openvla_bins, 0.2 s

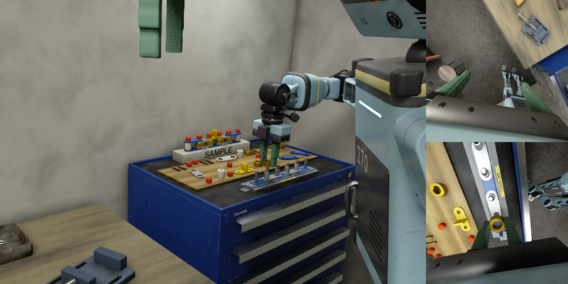R 171 60 1293, -6 96 26, 66 23 -71, 31. L -56 -113 484, -5 96 26, 11 -25 96, 110. Base. Camera 1418, 6 -96 -26

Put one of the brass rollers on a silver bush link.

128 131 129 128 128 128 2 128 128 128 128 128 128 255 128 128 128
